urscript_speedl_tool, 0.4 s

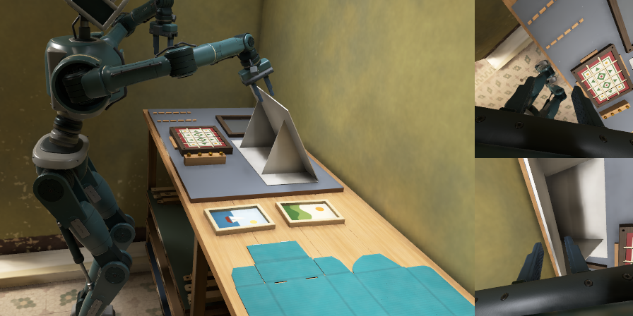R 140 459 1710, 47 87 14, -84 49 -25, 35. L -273 401 2024, 0 100 1, 85 0 -53, 59. Base. Camera 1590, 3 38 92, 100 -8 0

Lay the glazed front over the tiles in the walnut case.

speedl(in_tool([0.006, -0.002, -0.056, -0.02, -0.02, 0.01]), a=5) # right
rq_move(175) # right
speedl(in_tool([0.000, 0.000, 0.000, 0.00, 0.00, 0.00]), a=5) # left
rq_move(118) # left
set_base([0.000, 0.000, 0.000])
